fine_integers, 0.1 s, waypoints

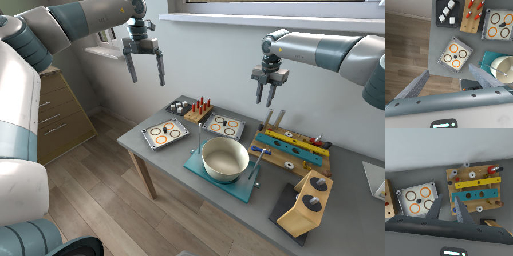R 802 -140 217, 14 -17 -98, -55 -83 6, 38. L 679 388 311, 0 0 -100, 0 -100 0, 128. Base. Head 16 41. Camera 138 25 572, 72 21 -66, 28 -96 0
80204,-14016,21682,28846,-8571,2750,3847,67864,38792,31146,31406,20,-24,12800,0,0,0,2802,7142

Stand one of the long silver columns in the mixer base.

86775,-20414,18888,30267,-4228,4536,3847,67878,38798,31138,31417,20,-13,12800,-11,23,3,2766,7155
